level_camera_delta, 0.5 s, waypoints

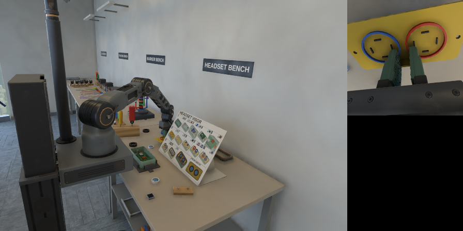R -26 550 1343, 0 100 0, -78 1 -63, 17. Base. Camera 610, 1 29 96, 100 -5 0

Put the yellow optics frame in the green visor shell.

R417479484498401500492 B500500500
